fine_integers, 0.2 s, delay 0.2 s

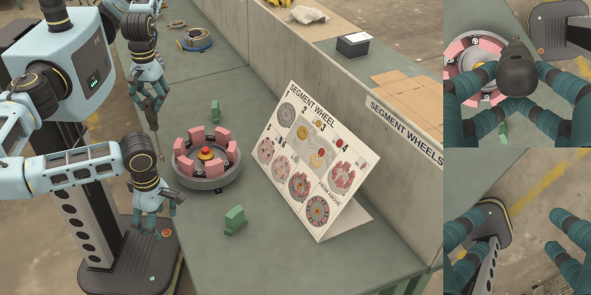R 388 -395 204, 1 0 -100, -25 -97 0, 58, tips 19 -37 131, 19 37 131, -19 36 131, -19 -36 131. L 304 -84 328, -1 -6 -100, -99 11 0, 25, tips 19 20 131, 19 -21 131, -19 -5 126, -19 5 126. Base. Camera 673 -928 919, -16 74 -65, 99 15 -7
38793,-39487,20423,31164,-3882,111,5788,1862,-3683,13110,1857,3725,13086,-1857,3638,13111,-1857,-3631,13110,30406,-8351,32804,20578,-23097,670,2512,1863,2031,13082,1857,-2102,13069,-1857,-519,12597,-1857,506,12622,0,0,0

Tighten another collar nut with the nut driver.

38763,-39506,20438,31161,-3882,123,5752,1862,-3664,13109,1857,3690,13084,-1857,3626,13117,-1857,-3749,13073,28934,-5783,31340,29240,-10736,860,1058,1862,-422,12009,2157,1699,10969,-1857,1285,11495,-1857,-1391,11421,5,-20,1
